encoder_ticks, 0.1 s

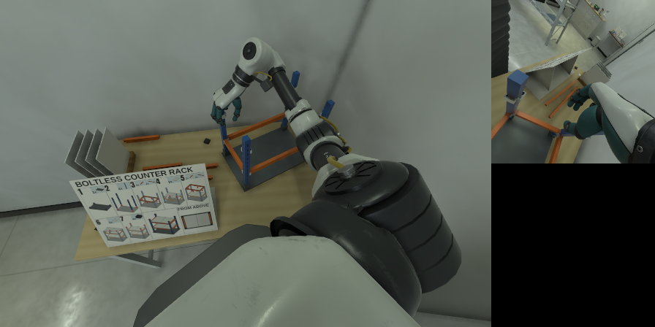R joints 32 38 71 -109 102 102, 472 -311 314, 0 1 -100, 23 97 1, 29, tips 14 25 124, 24 69 126, 6 69 125, -10 40 66, -21 39 60. Torso joints 461. Base. Head -38 57. Camera 46 -49 809, 42 -33 -84, -62 -78 0
2414,2481,2860,813,3212,3204,29,14,25,124,24,69,126,6,69,125,-10,40,66,-21,39,60,461,0,0,2048,1611,2699

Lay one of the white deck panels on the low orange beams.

2510,2459,2842,766,3254,3282,29,15,25,124,24,68,126,6,69,125,-10,40,66,-21,39,60,461,0,0,2048,1610,2698
